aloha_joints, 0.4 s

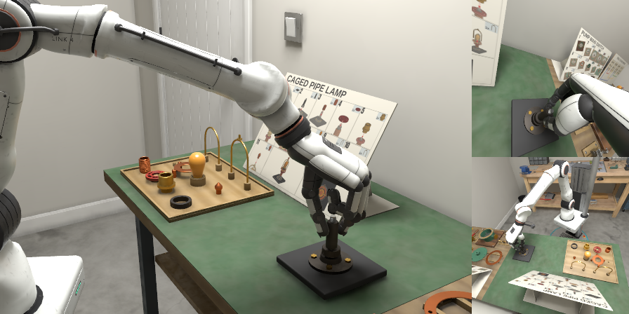R joints 0 12 100 -20 38 7, 701 -3 97, 0 1 -100, 98 -17 -1, 4, tips 16 48 177, 27 83 179, 9 63 99, -14 59 89, -31 58 80. Torso joints 364. Camera 477 -853 554, 5 94 -35, 100 -6 -1
[0.005, 0.203, 1.741, -0.350, 0.662, 0.121, 0.03, 0.016, 0.048, 0.177, 0.027, 0.083, 0.179, 0.009, 0.063, 0.099, -0.014, 0.059, 0.089, -0.031, 0.058, 0.080, 0.364]

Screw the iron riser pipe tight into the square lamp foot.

[0.004, 0.202, 1.740, -0.352, 0.666, 0.122, 0.06, 0.021, 0.043, 0.176, 0.022, 0.088, 0.179, 0.009, 0.063, 0.099, -0.014, 0.059, 0.089, -0.030, 0.058, 0.080, 0.364]
